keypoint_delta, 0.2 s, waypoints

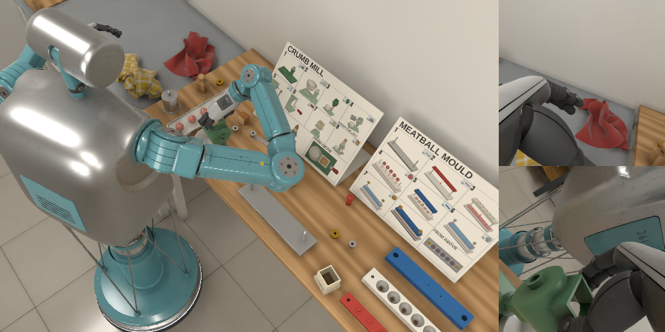R -94 1079 905, -22 91 34, -83 1 -55, 40, tips 16 20 124, 23 75 125, 6 75 125. L -463 1066 1231, 79 61 -7, -11 2 -99, 96, tips 15 12 123, 24 -105 124, 6 -106 125. Base. Camera 2150, 1 83 56, 100 -1 0

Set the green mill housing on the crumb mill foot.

R499505500489500491514500508t502529491i498484496m500485495 L500500500t500500500i500500500 B500500500
